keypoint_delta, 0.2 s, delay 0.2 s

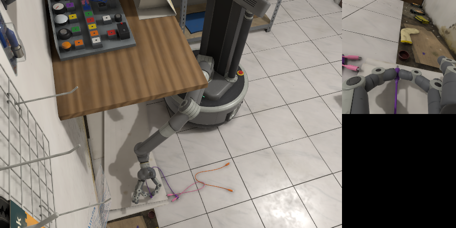R -69 1749 617, 21 49 -84, -92 -18 -34, 4, tips 0 -18 159, 30 97 176, 0 9 160, -30 98 175. Base. Camera 1806, 3 82 57, 100 -3 0

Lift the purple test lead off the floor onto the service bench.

R555429496475514501483514506t500511494i500498501m500484490r500498501 B500500500
